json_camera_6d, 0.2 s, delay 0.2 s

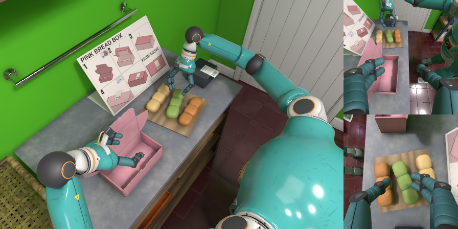R 28 -110 1061, -25 83 50, -82 -46 34, 43, tips 0 -31 146, 12 29 146, -12 30 147. L -125 93 697, 44 -7 90, 80 48 -36, 70, tips 0 44 145, 12 -43 147, -12 -43 147. Base. Camera 916, 0 -61 -79
{"right": {"position": [0.028, -0.110, 1.061], "rotation": [-0.513, 0.322, -0.796, -0.820, -0.457, 0.344], "gripper": 0.043, "thumb": [0.000, -0.031, 0.146], "index": [0.012, 0.029, 0.146], "middle": [-0.012, 0.030, 0.147]}, "left": {"position": [-0.125, 0.093, 0.697], "rotation": [0.404, -0.875, -0.267, 0.801, 0.479, -0.357], "gripper": 0.070, "thumb": [0.000, 0.044, 0.145], "index": [0.012, -0.043, 0.147], "middle": [-0.012, -0.043, 0.147]}, "base": [0.000, 0.000, 0.000]}

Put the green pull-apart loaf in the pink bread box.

{"right": {"position": [0.024, -0.099, 1.087], "rotation": [-0.392, 0.349, -0.851, -0.895, -0.358, 0.266], "gripper": 0.066, "thumb": [0.000, -0.042, 0.146], "index": [0.012, 0.041, 0.146], "middle": [-0.012, 0.041, 0.147]}, "left": {"position": [-0.125, 0.093, 0.697], "rotation": [0.404, -0.875, -0.267, 0.802, 0.479, -0.358], "gripper": 0.070, "thumb": [0.000, 0.044, 0.145], "index": [0.012, -0.043, 0.146], "middle": [-0.012, -0.043, 0.146]}, "base": [0.000, 0.000, 0.000]}
